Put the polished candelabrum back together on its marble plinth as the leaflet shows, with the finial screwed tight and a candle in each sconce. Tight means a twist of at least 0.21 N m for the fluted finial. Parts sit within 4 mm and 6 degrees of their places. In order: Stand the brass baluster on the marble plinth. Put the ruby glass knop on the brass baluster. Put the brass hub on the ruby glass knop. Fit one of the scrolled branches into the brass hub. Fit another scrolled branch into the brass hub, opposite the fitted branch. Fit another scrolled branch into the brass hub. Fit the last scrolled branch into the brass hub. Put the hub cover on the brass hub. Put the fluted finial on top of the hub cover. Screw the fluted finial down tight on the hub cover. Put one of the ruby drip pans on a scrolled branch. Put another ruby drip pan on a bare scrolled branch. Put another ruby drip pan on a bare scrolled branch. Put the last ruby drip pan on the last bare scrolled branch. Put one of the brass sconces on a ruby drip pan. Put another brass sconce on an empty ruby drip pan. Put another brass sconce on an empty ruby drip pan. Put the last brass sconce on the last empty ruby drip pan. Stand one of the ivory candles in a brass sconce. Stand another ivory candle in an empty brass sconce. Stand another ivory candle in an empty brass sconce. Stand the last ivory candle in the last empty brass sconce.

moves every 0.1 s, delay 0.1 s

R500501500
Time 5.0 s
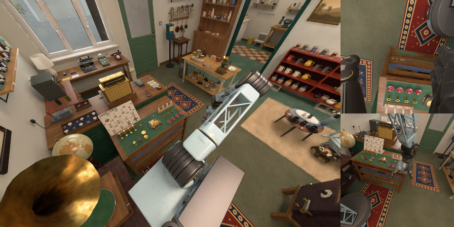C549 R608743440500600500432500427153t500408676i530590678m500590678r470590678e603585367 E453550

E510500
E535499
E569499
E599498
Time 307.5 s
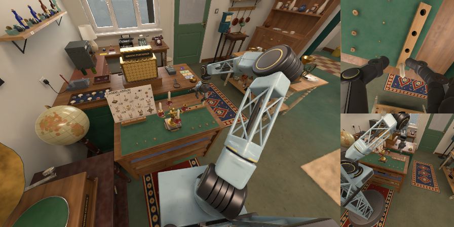C549 R575678455499600499445500584034t500471676i530625657m500527678r470624657e602557356 E492549

R535529540e507540525
R531530537501500499500e505540523
R523526527
R514521515
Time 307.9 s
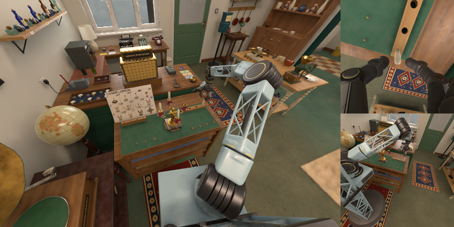C549 R588690469499600499445501584034t500471676i530625657m500527678r470624657e605575366 E492549

R505512506
hold
hold
hold
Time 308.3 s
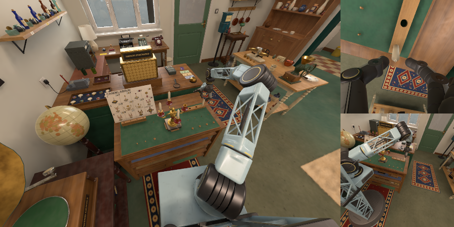C549 R590693471500600500445500584034t500471676i530625657m500527678r470624657e605577367 E492549

R500506499
R500513498
R499521497
R500524498t500501500m500498500
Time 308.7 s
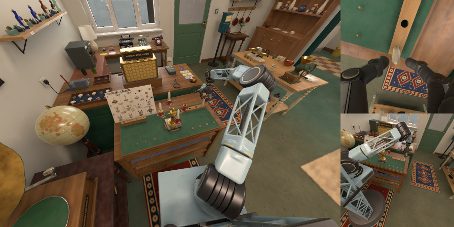C549 R590698471500600500445500584034t500471676i530625657m500527678r470624657e605578368 E492549

R500521499
R500516499t500504499i500497503m500492498r500497503
R500509499t500502500i500501500m500498500r500501500
R500504500t500503500i500499501m500495499r500500501
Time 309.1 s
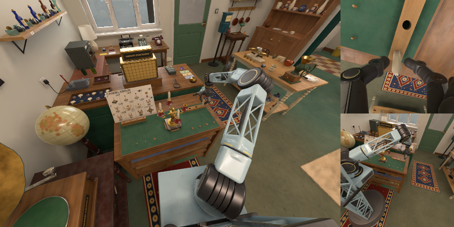C549 R590704470500600500445500584026t500473675i530624658m500522677r470623658e605582369 E492549

Rt500500501i500501499m500502501r500501499
Rm500500501
Rt500503501i500502498m500497501
Rt500505500m500495500r500503497
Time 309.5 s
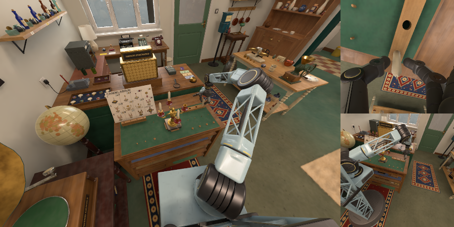C549 R590704470500600500445500584026t500474676i530623659m500522678r470621660e605582370 E492549

Rt500506500m500494500
Rt500506500
Rt500502499m500498499
Rt500505498i500501499m500491497r500502498
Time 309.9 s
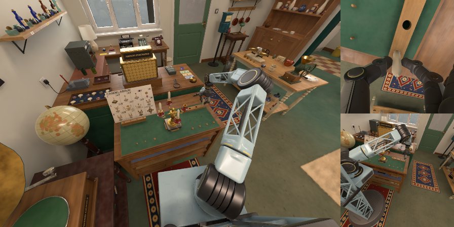C549 R590704470500600500445500584016t500479676i530622660m500518679r470621661e605582370 E492549

Rt500509496i500497503m500485493r500498502
Rt500511496i500493506m500482493r500494505
R500497500t500511496i500492506r500493506
R500493500i500492506r500492506
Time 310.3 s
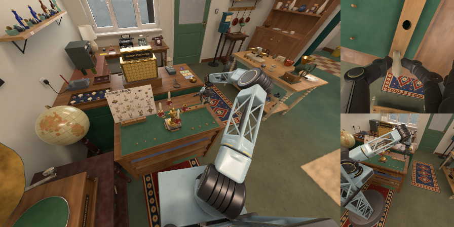C549 R590704470500600500445500584014t500480675i530615665m500516677r470615665e605581369 E492549

R500488500i500493505r500494504
R500485499i500493505r500495503
R500482500i500495503r500496503e502490494
R500482500i500498501r500495503
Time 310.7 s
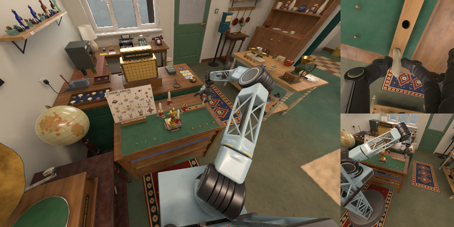C549 R590697470500600500445500584013t500480675i530607671m500516678r470608670e605578368 E492549

R500486500
R499492500i500497501r500499501
R499497500i500496502r500498501
Ri500495503r500498501
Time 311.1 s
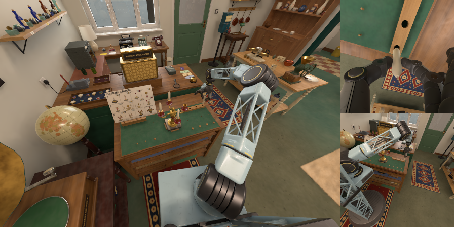C549 R590693470500600500445500584013t500480675i530604672m500516678r470605672e605576367 E492549

Ri500494503r500499500
Ri500496502r500499500
R499500499r500498501
R495496495i500497501r500496502
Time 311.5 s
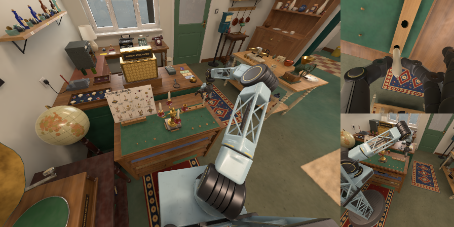C549 R589693470500600500445500584013t500480675i530599675m500516678r470602673e605576367 E492549

R490490490
R481482483
R473476476i500498501r500497501
R467470471
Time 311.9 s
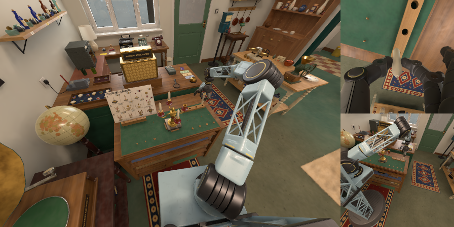C549 R582686463500600501445500584013t500480675i530596676m500516678r470598675e603566362 E492549

R465467468e492461476
R464466467500500501500r500497501
R465467467
R464467467
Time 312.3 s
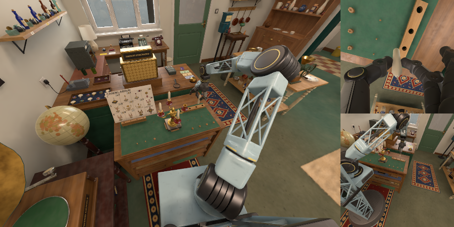C549 R567672450500600502445499584013t500480675i530594677m500516678r470595676e598549351 E492549

R463467467
R463467467
R464467467e485471473
R463467468
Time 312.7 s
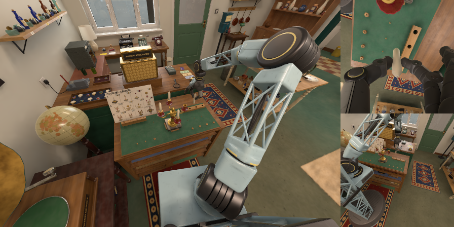C549 R551657436500600502445498584013t500480675i530594677m500516678r470594676e591535340 E492549

R464469468499500501500
R465472468
R468477471
R477488479
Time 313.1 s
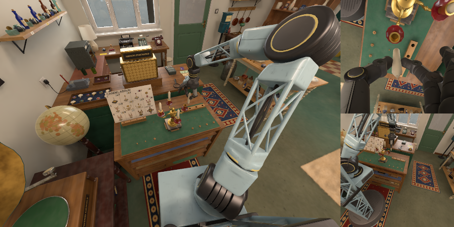C549 R537645422500600502445498584013t500480675i530594677m500516678r470594676e583524329 E492549

R486498488
R493503495
hold
R500501500
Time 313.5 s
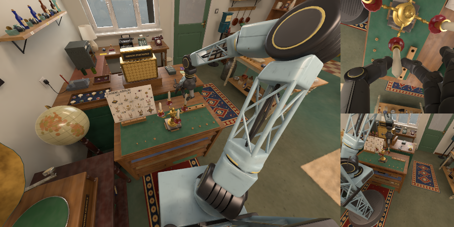C549 R533644419499600501445499584013t500480675i530594677m500516678r470594676e581522327 E492549

hold
hold
R500503500
R500505499e504501499
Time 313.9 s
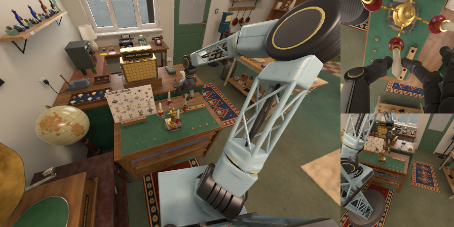C549 R533645419499600501445499584013t500480675i530594677m500516678r470594676e581523327 E492549

R500507499
R501507499
R500506500
R500506500
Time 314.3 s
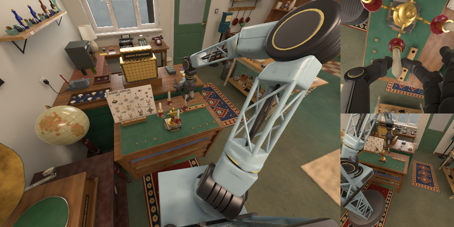C549 R533647419499600501445499584013t500480675i530594677m500516678r470594676e582524328 E492549

R500507500
R500507500
R500507499501500500500
R500507499
